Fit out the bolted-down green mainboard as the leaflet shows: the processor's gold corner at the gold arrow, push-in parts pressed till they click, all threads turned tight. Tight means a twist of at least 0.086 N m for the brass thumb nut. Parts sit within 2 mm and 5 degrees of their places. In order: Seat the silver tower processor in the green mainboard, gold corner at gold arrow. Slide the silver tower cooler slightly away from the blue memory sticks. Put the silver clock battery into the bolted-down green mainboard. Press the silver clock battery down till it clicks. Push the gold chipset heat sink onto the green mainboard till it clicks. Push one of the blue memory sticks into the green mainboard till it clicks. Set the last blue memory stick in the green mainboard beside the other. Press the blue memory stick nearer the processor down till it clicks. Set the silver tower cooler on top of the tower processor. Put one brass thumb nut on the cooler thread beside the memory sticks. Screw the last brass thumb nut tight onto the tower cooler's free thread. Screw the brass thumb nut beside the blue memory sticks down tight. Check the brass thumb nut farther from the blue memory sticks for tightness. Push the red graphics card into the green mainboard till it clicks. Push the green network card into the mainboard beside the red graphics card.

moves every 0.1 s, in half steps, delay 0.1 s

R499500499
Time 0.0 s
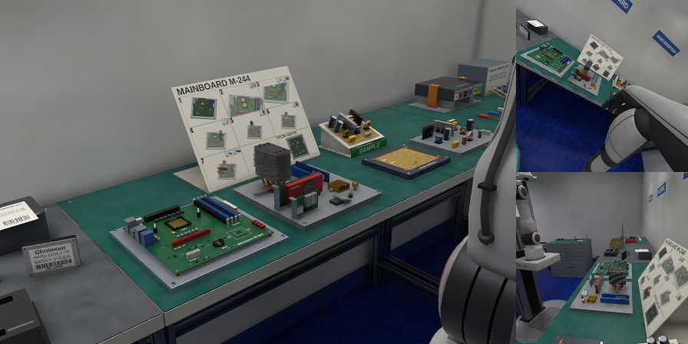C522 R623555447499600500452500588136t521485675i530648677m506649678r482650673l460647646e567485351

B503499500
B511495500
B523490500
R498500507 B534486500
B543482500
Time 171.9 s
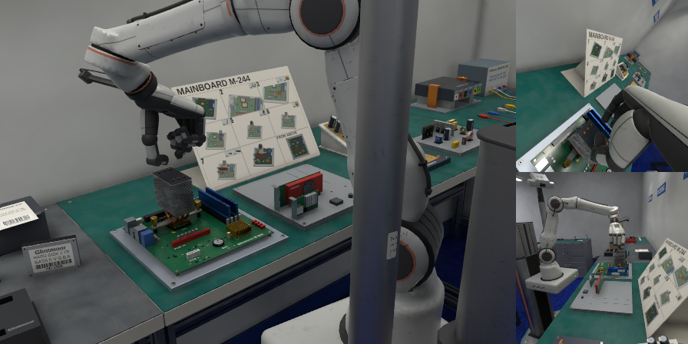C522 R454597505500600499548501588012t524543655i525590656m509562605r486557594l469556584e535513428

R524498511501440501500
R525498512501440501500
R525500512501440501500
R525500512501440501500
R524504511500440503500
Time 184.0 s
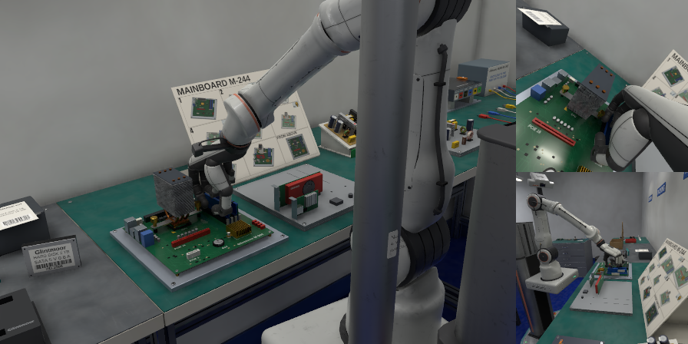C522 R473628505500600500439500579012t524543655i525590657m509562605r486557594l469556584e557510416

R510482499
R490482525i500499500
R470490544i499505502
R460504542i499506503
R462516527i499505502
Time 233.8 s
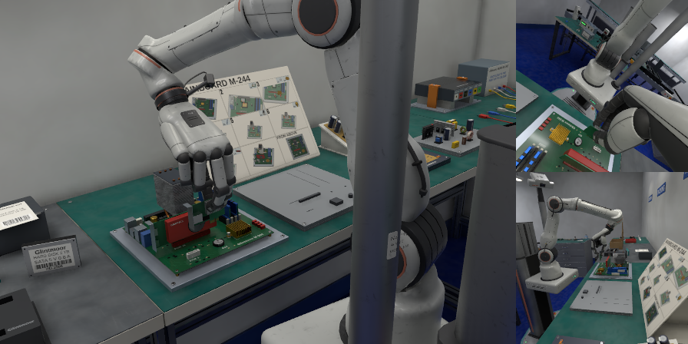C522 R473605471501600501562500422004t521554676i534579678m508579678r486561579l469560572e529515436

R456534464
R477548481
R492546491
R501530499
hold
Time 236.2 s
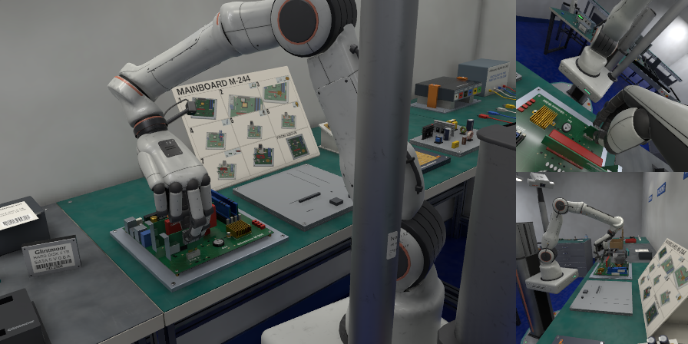C522 R466617466500600498561498421004t521554676i534579678m508579678r486561579l469560572e523518438

R503512500
R503512500t502517494i498489496
hold
hold
hold
hold
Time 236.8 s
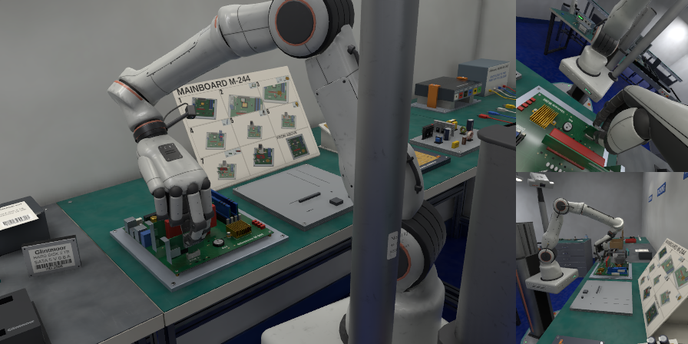C522 R466619465501600498561498421004t521554676i534579678m508579677r486561579l469560572e523518438

R503506500t503529489i496484494m499486494r499500501l501499501
R503510500t506543479i495477489m499479489
R501514501t506544479i495477489
R501516501r500500499
R504518502t505545478i493478491l500501500
R504522502
R503526503
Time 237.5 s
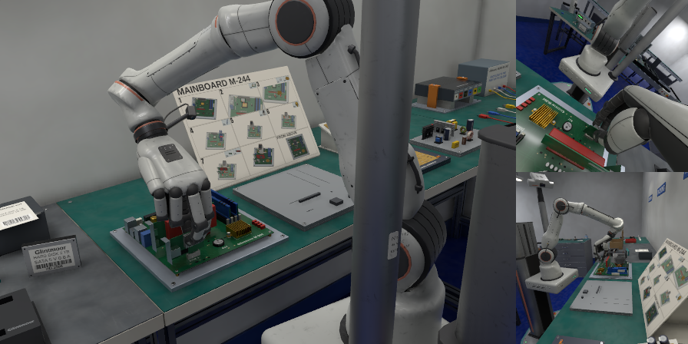C522 R466619465500600498561498421003t522555676i534579678m511579677r486561580l469559572e523518438

R503528503
hold
hold
R503510503t502523491i498488495m498489495
R503496503t500501500i500500501m500499500
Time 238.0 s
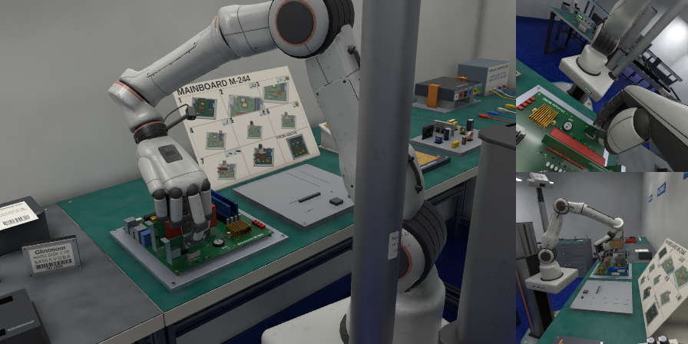C522 R466619465501600498561498421003t522555676i534579678m511579677r486561580l468560572e522518438

R504494502t500499500i500501500m500501500
R504494502t500499500i499501500m500501500
Rt500499499i499502499m500501499
Rt500499499i500502499m500502499
Rt500494500i500507500m500506500r500499502l501497503
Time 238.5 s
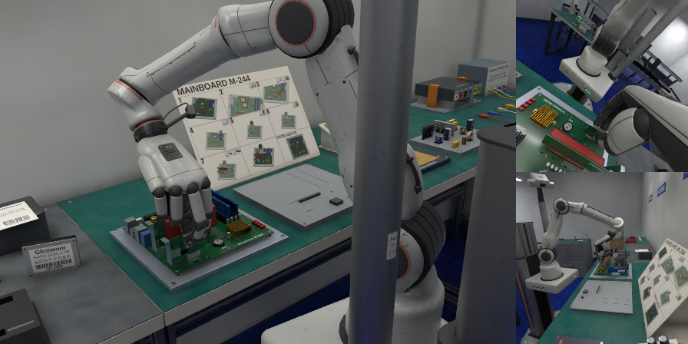C522 R466618466501600498561498421009t521551676i533582678m511582677r486561580l468560572e523518438

Ri500505500m499506500r500497509l500498504
Rt500496501m499503501r500499507l501497508
Rr500499504l501500505
R501496499m499500500r500500503l501500502
R501478499m499500500l501500502
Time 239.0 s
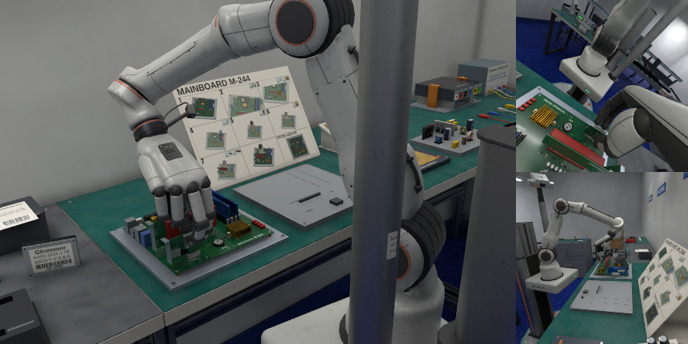C522 R466618466501600498561498421020t521546677i533587678m510587678r486558588l469557580e523518438

R504458499r500500503
R510436491r500500503l500500502
R518424481r500500503l500500503
R524420470500500500500r500499502
R527428467r500499502
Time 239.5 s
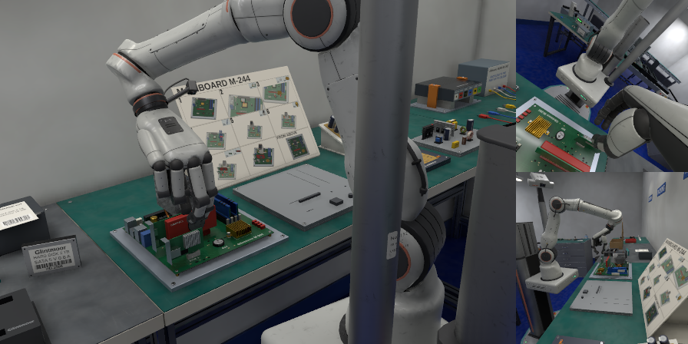C522 R469601462500600498562499421020t521546677i533587678m509587678r486558593l469556584e530515433

R525440469l501499501
R521454475
R512474486
hold
hold
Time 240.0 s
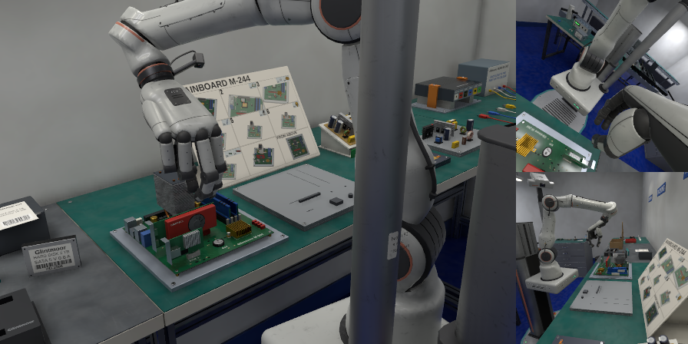C522 R473591457500600498562499421020t521546677i533587678m509587678r486557594l470555585e537512429

R503500500
hold
hold
hold
hold
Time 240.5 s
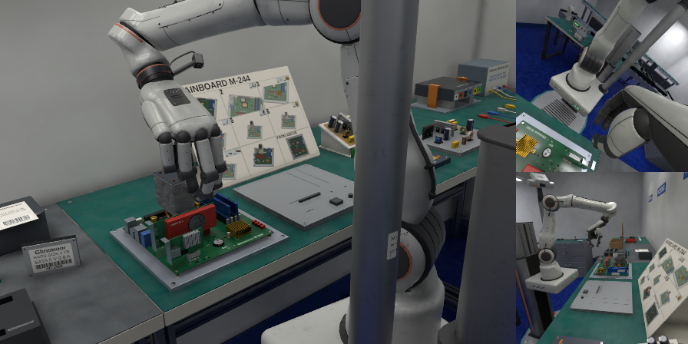C522 R473591457500600498562498421020t521546677i533587678m509587678r486557594l470555585e536512429

hold
hold
hold
hold
hold
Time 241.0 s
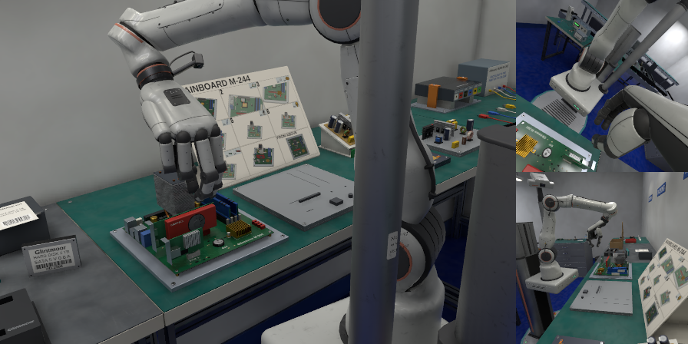C522 R473591457501600498562498421020t521546677i533587678m509587678r486557594l470555585e536513429

done
